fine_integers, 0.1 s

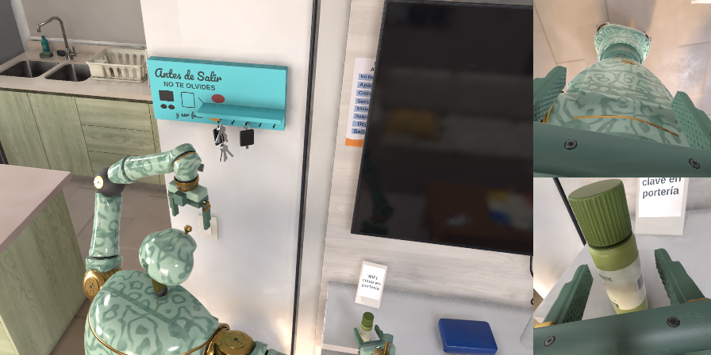R 537 -467 66, 75 63 -20, 64 -76 1, 66. L 280 55 522, 0 0 -100, 0 -100 0, 110. Camera -525 -694 1404, 71 43 -56, 52 -85 1
53734,-46728,6626,-20167,-7441,-16516,6589,28048,5546,52164,-31414,1,10,11000

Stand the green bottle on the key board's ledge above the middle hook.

54246,-46281,6543,-20168,-7441,-16527,6589,28005,5527,52179,-31416,-11,1,11000
